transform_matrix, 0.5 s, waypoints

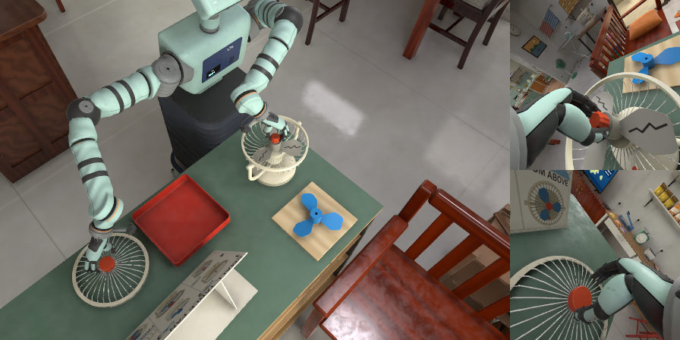R 415 -736 92, 0 0 -100, 23 -97 0, 58, tips 13 4 105, 18 75 106, 3 75 106. L 491 -93 180, 0 0 -100, -71 -70 0, 23, tips 12 -22 104, 18 -58 105, 3 -57 105. Base. Camera 999 -688 1230, -38 37 -85, 70 72 1
right matrix: 0.974 0.225 -0.002 0.415 0.225 -0.974 0.004 -0.736 -0.001 -0.004 -1.000 0.092; gripper: 0.058; thumb: 0.013 0.004 0.105; index: 0.018 0.075 0.106; middle: 0.003 0.075 0.106
left matrix: 0.704 -0.710 -0.005 0.491 -0.710 -0.704 -0.001 -0.093 -0.003 0.004 -1.000 0.180; gripper: 0.023; thumb: 0.012 -0.022 0.104; index: 0.018 -0.058 0.105; middle: 0.003 -0.057 0.105
base: 0.000 0.000 0.000

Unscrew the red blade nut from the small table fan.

right matrix: 0.974 0.225 -0.001 0.415 0.225 -0.974 0.004 -0.735 0.000 -0.004 -1.000 0.093; index: 0.018 0.076 0.106
left matrix: 0.673 -0.740 -0.005 0.491 -0.740 -0.673 0.004 -0.093 -0.006 0.001 -1.000 0.181; gripper: 0.026; thumb: 0.013 -0.020 0.104; index: 0.018 -0.059 0.105; middle: 0.003 -0.058 0.105
